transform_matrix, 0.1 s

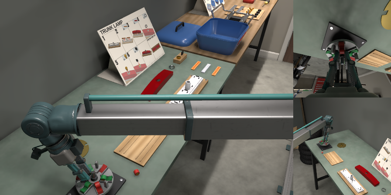R 905 216 83, -36 -7 -93, 22 -98 -1, 13. Base. Camera 607 626 721, 20 -78 -60, -97 -25 0
matrix: 0.909 0.218 -0.355 0.905 0.206 -0.976 -0.074 0.216 -0.363 -0.006 -0.932 0.083; gripper: 0.013
base: 0.000 0.000 0.000

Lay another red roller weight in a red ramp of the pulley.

matrix: 0.909 0.218 -0.354 0.905 0.206 -0.976 -0.074 0.216 -0.362 -0.006 -0.932 0.081; gripper: 0.006
